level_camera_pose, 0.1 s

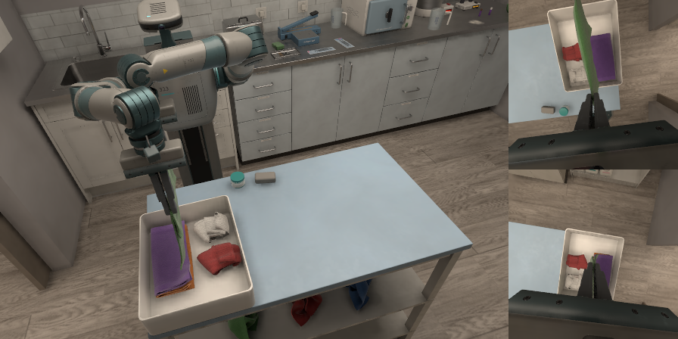R -245 569 526, 4 99 -13, -96 0 -26, 4. L -302 571 729, 1 100 0, -97 1 -25, 5. Base. Camera 1761, -5 66 75, 100 7 0
R439642381504599487404500474004 L425643432501600500403501475005 B500500500

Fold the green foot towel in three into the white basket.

R439642381504599487403500474000 L425643432501600500403501475006 B500493500
